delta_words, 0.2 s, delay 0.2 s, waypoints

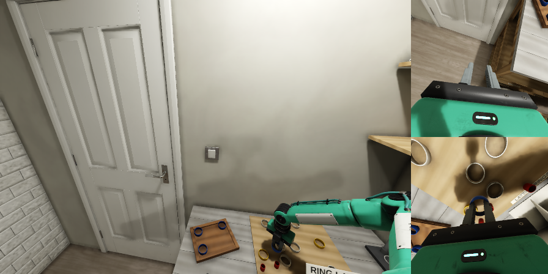R 357 763 488, 1 100 -1, 67 -1 -74, 20. L -329 741 176, -1 73 68, 100 1 1, 30. Base. Camera 1605, 0 35 94, 100 0 0

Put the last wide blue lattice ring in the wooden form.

R left 96 away 26 ccw 7 open 4 L left 1 B500500500
